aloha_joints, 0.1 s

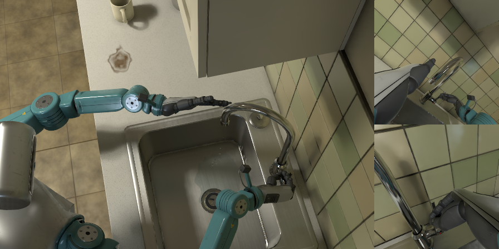R joints 77 91 -44 99 51 -59 114, 593 -606 1034, 81 14 -58, 17 -99 0, 0, tips 13 38 124, 21 45 123, 4 49 125. L joints 109 -23 -68 41 114 -21 52, 561 -349 1139, -38 -93 -3, -93 38 0, 28, tips 56 -104 74, 26 -139 102, 4 -154 102. Torso joints 145. Camera 39 -662 2379, 36 26 -90, 54 -84 -2
[1.908, -0.406, -1.191, 0.710, 1.985, -0.361, 0.909, 0.29, 0.056, -0.104, 0.074, 0.026, -0.139, 0.102, 0.004, -0.154, 0.102, 1.348, 1.596, -0.760, 1.727, 0.887, -1.038, 1.996, 0.00, 0.013, 0.038, 0.124, 0.021, 0.045, 0.123, 0.004, 0.049, 0.125, 0.145]

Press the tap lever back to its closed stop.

[1.903, -0.418, -1.174, 0.686, 1.992, -0.372, 0.882, 0.29, 0.056, -0.104, 0.075, 0.027, -0.142, 0.098, 0.004, -0.154, 0.102, 1.351, 1.570, -0.754, 1.692, 0.882, -1.035, 1.971, 0.00, 0.014, 0.042, 0.123, 0.022, 0.050, 0.125, 0.004, 0.049, 0.125, 0.145]
